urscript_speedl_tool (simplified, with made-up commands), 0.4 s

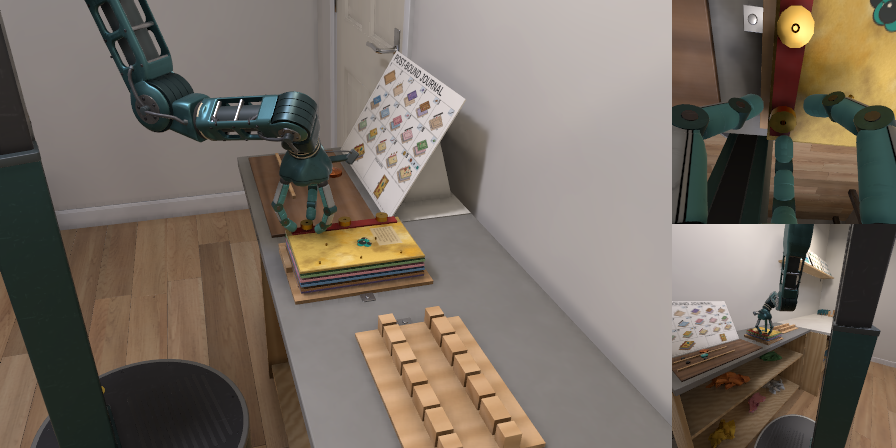R -55 553 990, 0 100 -1, -17 -1 -99, 42, tips 0 -30 152, 25 14 152, -25 15 152. Base. Camera 630, 0 49 87, 100 0 0

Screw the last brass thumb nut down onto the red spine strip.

speedl(in_tool([0.000, 0.000, 0.000, 0.00, 0.00, 0.00]), a=5)
rq_move(211)
set_thumb([0.000, 0.018, -0.002])
set_index([-0.019, -0.010, -0.003])
set_middle([0.019, -0.011, -0.006])
set_base([0.000, 0.000, 0.000])
